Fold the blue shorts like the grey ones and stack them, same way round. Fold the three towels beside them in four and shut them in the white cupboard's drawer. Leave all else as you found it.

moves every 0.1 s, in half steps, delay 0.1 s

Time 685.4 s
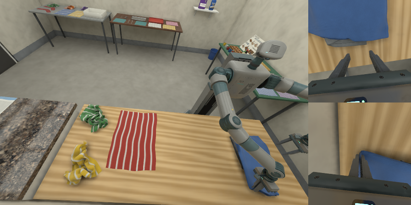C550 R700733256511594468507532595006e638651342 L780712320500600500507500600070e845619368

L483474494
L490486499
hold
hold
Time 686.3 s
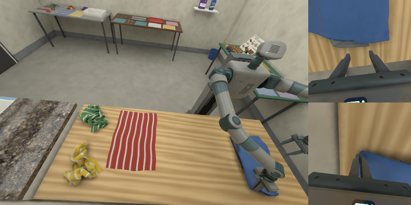C550 R700733256512594468507531595006e638651342 L776707317500600500504500600068e842617366

R499496502501498496500 L470496438496458505500
R499498504500498494500 L467496434494456504500
R497498503 L465498434494456504500
R497498503500498494500 L463498433494456504497
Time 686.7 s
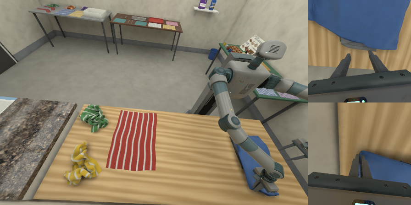C550 R700733256515594469506531595006e637651342 L772707307497600498481502598064e837617361

L462498435494456504500e454502462
R497498501499498496500 L462496435494454506500e453498464
R499498504499498496500 L462498437494454506500
R499498504500498494500 L462498437494454506500
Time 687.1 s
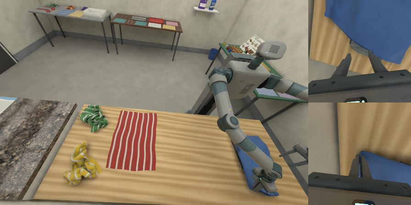C550 R700733256517593469506531595006e636652342 L766707296495600494457503590061e831617356

L460498436494456504500
R497496501502498494500 L460498436494456504500
L458500436496456505500
R497496503499500496500 L457502438498456508500
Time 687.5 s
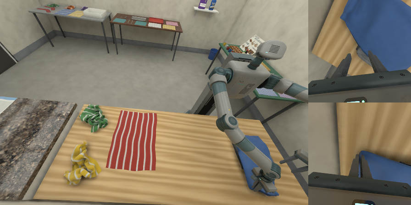C550 R700733256520593469506530595006e634652342 L760707286494599491437504577061e823617351

L457508440498456508500e438516463
R497498503499500497500 L457514440498454508500e436516464
R497498501499498497500 L455518439498454508500
R499498502499498496500 L455524439498454508500
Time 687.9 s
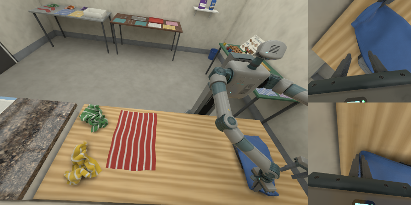C550 R700733256522593469507530595006e633653343 L753709275493599489419501559061e815619345

L454528441498456506500
L452532440498456506500
L450534442498456508500
R499496504501498496500 L449538443498456508500
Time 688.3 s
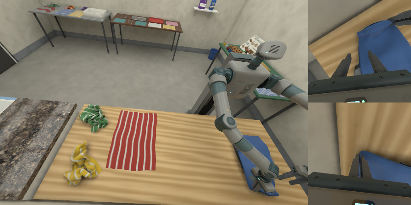C550 R700733256524592469506530595006e632653343 L746714266492599487407498538061e804623340

L454536447498458508500
L459534453498462506500
R499498504499500497500 L466526464499470504500
L473520472497478503500
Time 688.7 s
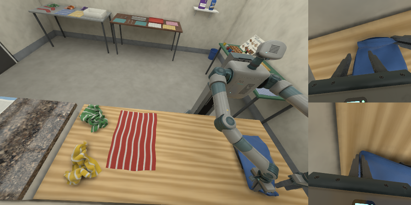C550 R700733256525592470506530595006e632654343 L740719258492599485402495518061e793630336

hold
L492504493497494501500
hold
hold
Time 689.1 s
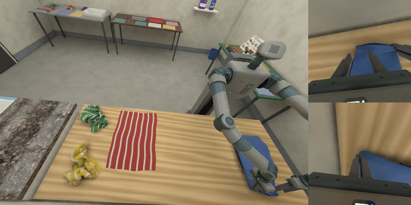C550 R700733256526592469506530595006e631654343 L737722254492598483401493509061e787633335

hold
L499502502500500500497e484506497
L499510502500500500496
R499496502 L498518499
L498526499502498501500
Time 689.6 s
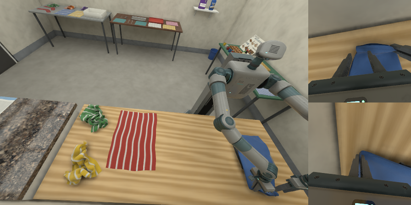C550 R700733256526592469506530595006e631654343 L737723254492598483401493509057e787633335

L496532499
L498534499
L497536501501500498500
L499534502501500498500
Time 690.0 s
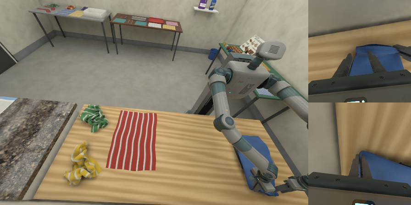C550 R700733256526592469506530595006e631654343 L736728253492598484401493508057e785636334

L499532502
L499528502
L499522502
L499516502
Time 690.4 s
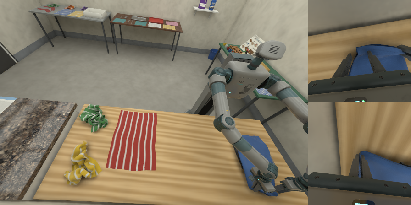C550 R700733256526592469506530595006e631654343 L736733253492599485401493508057e783640334

L501510504
hold
hold
hold
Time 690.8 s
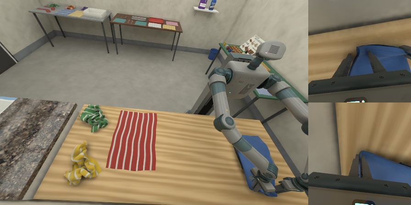C550 R700733256526592469506530595006e631654343 L736736253492599485401493508058e782642334

L499500502
L499502502
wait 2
L501502504
hold
L501502503
hold
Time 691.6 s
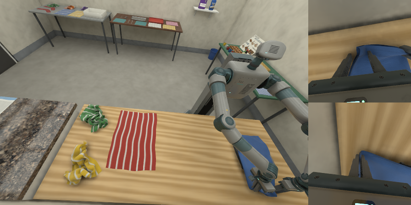C550 R700733256526592469506530595006e631654343 L736736253492598484401493508058e782642334

L499504502
hold
hold
L501502504
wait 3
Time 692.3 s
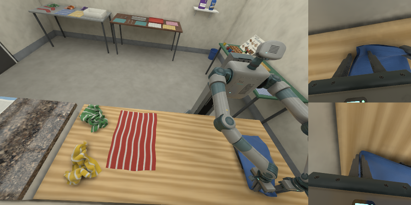C550 R700733256526592469506530595006e631654343 L736736253492598485401493508057e782643334

L499502502501500498491
L497502503500500500500
L492502504500500500490
L491502503499500502500
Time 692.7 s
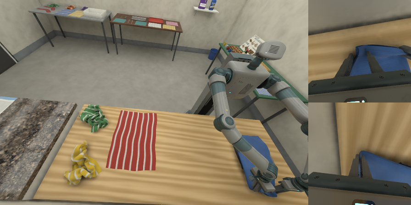C550 R700733256526592469506530595006e631654343 L735736253491598485401493508041e782643334

L491502503501500503490
L488502505501500504490
L488502505501500504492
L488502505500500506500
